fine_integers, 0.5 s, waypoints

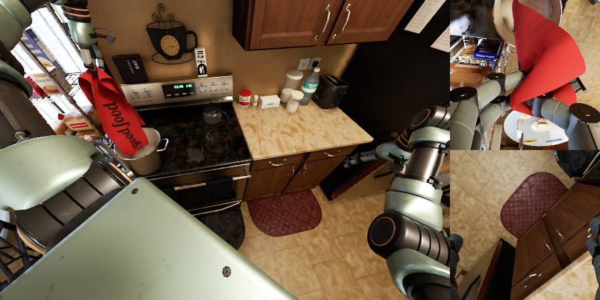R 654 -239 1164, 0 0 -100, 0 100 0, 126, tips 0 -75 146, 12 74 147, -12 74 147. L 308 727 1410, -21 14 -97, -65 -76 4, 0, tips 0 1 140, 12 -8 145, -12 -8 145. Head 34 50. Camera 110 38 1645, 53 36 -77, 56 -83 0
65367,-23877,116417,-27,31386,-3,12610,0,-7488,14559,1152,7362,14674,-1152,7362,14674,30822,72709,141034,-28695,10758,3830,0,0,115,14006,1152,-839,14525,-1151,-794,14469,5993,8808

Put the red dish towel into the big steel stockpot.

65341,-23871,116420,-34,31380,15,12610,0,-7487,14560,1152,7360,14675,-1151,7360,14675,28770,71692,121195,-29350,11325,8246,0,0,-1956,12603,1152,1460,13227,-1151,1388,13346,5995,8808
